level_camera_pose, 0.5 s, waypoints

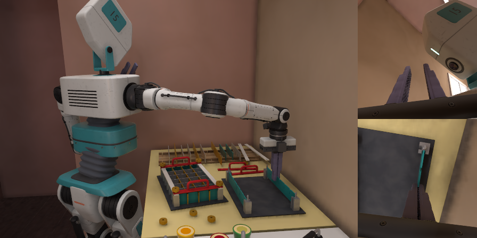R 380 473 1028, 0 100 1, 100 0 8, 2. L -230 17 1352, 50 -74 -44, -76 -14 -63, 30. Base. Camera 1347, -1 21 98, 100 3 0
R595618507500600501600500508002 L442504588550426456424486437030 B500500500

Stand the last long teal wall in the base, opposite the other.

R595621507500600501600500508000
